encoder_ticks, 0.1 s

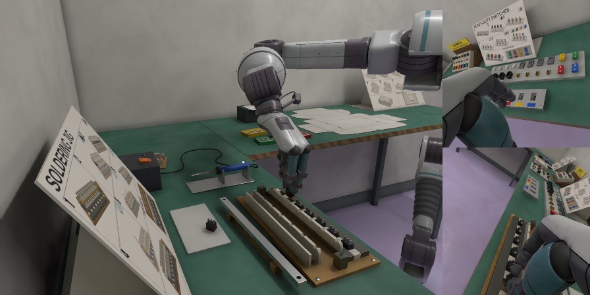R joints 89 90 -64 115 105 -47 -31, 607 -429 863, 3 3 -100, 67 74 4, 0, tips 22 43 153, 25 73 155, 9 56 79. L joints 122 30 -75 113 58 -97 77, 718 -23 1033, 0 0 -100, -100 0 0, 119, tips 22 14 152, 30 -130 154, 6 -130 154. Torso joints 340. Camera 1232 -228 1174, -80 -50 -32, -52 85 -3
3059,3067,1325,3353,3248,1510,1696,0,22,43,153,25,73,155,9,56,79,3441,2388,1197,3335,2709,940,2921,119,22,14,152,30,-130,154,6,-130,154,340

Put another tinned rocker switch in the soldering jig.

3048,3080,1317,3352,3282,1550,1664,0,25,61,148,27,56,149,9,55,80,3441,2388,1197,3336,2709,940,2921,119,22,14,152,30,-130,154,6,-130,154,340
